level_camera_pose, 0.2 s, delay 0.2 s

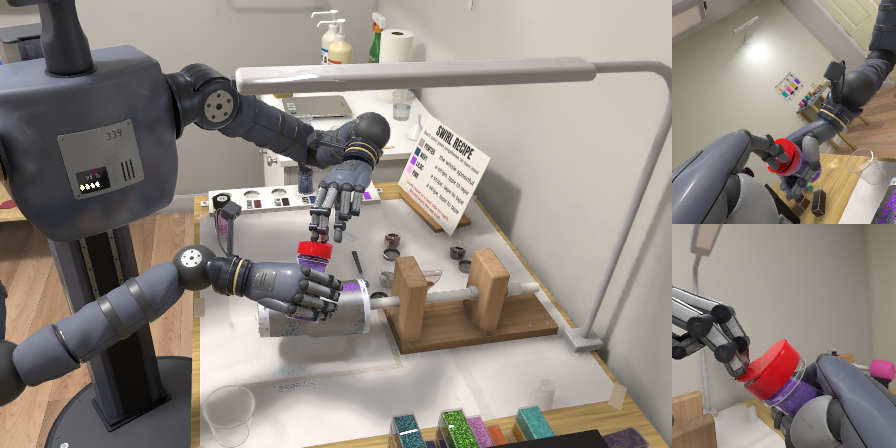R 15 594 695, 81 52 28, 56 -52 -65, 0, tips 18 45 118, 20 53 123, 4 47 120, -12 52 122, -27 60 109. L 7 543 776, -10 83 -55, 36 54 76, 70, tips 15 -5 125, 23 -89 126, 6 -89 125, -10 -40 66, -21 -39 59. Base. Camera 811, 2 56 83, 100 -3 0
R504649424581552528556448435000t500500500i500500500m500500500r500500500l500500500 L502636444490583445536554576070t500500500i500500500m500500500r500500500l500500500 B500500500

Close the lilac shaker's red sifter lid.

Rt505524486i499478489l500498500 L502640443490583445537554576070
